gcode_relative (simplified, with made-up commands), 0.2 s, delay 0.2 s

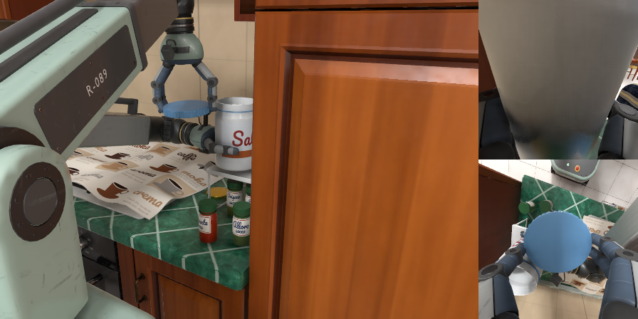R 574 10 301, 5 -3 -100, -35 94 -5, 94, tips 0 -57 146, 12 54 147, -12 53 147. L 680 -76 195, -1 -100 -1, -100 1 0, 84, tips 0 52 145, 12 -50 146, -12 -50 146. Camera -50 -489 461, 81 48 -34, 51 -86 1

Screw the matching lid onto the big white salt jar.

T1 G91 G1 X32.9 Y-14.2 Z1.4 A0.4 B1.0 C18.3 S78.7
T2 G91 G1 X-0.5 Y-0.4 Z-0.6 A0.3 B0.3 C0.0 S69.2
